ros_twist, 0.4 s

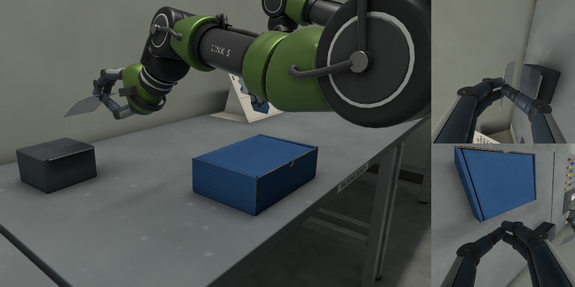R 546 -64 163, -7 55 -83, -10 82 56, 0, tips 0 -4 145, 12 6 146, -12 4 147. L 616 285 196, 94 29 -20, -19 -6 -98, 0, tips 0 5 144, 12 -6 146, -12 -6 146. Base. Camera -76 513 317, 77 -56 -30, -58 -81 1

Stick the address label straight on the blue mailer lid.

right_twist: {linear: {x: -0.001, y: 0.000, z: 0.001}, angular: {x: 0.00, y: 0.00, z: 0.00}}
right_gripper: {position: 0.000}
right_thumb: {thumb_x: 0.000, thumb_y: 0.000, thumb_z: 0.000}
right_index: {index_x: 0.000, index_y: 0.000, index_z: 0.000}
right_middle: {middle_x: 0.000, middle_y: 0.000, middle_z: 0.000}
left_twist: {linear: {x: -0.138, y: -0.231, z: -0.023}, angular: {x: -0.07, y: 0.21, z: -0.04}}
left_gripper: {position: 0.000}
left_thumb: {thumb_x: 0.000, thumb_y: 0.000, thumb_z: 0.000}
left_index: {index_x: 0.000, index_y: 0.000, index_z: 0.000}
left_middle: {middle_x: 0.000, middle_y: 0.000, middle_z: 0.000}
cmd_vel: {linear: {x: 0.000, y: 0.000}, angular: {z: 0.000}}
